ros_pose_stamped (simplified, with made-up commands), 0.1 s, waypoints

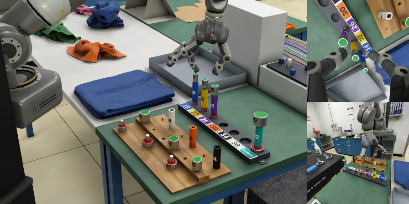R 627 -329 215, -4 10 -99, -36 93 11, 42, tips 0 -34 176, 30 124 157, 0 32 178, -30 125 157. Base. Camera -796 -890 879, 78 42 -46, 47 -88 -2
pose: {position: {x: 0.6272, y: -0.3295, z: 0.2145}, orientation: {x: 0.185, y: -0.981, z: -0.054, w: 0.010}}
gripper: {position: 0.0425}
thumb: {thumb_x: 0.0000, thumb_y: -0.0338, thumb_z: 0.1759}
index: {index_x: 0.0303, index_y: 0.1242, index_z: 0.1569}
middle: {middle_x: 0.0000, middle_y: 0.0320, middle_z: 0.1778}
ring: {ring_x: -0.0303, ring_y: 0.1247, ring_z: 0.1568}
base: {forward: 0.0000, left: 0.0000, turn_left: 0.000}

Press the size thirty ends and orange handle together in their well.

pose: {position: {x: 0.6008, y: -0.3378, z: 0.2109}, orientation: {x: 0.181, y: -0.982, z: -0.049, w: 0.010}}
gripper: {position: 0.0428}
thumb: {thumb_x: 0.0000, thumb_y: -0.0335, thumb_z: 0.1756}
index: {index_x: 0.0303, index_y: 0.1238, index_z: 0.1574}
middle: {middle_x: 0.0000, middle_y: 0.0322, middle_z: 0.1776}
ring: {ring_x: -0.0303, ring_y: 0.1245, ring_z: 0.1569}
base: {forward: 0.0004, left: 0.0000, turn_left: 0.001}
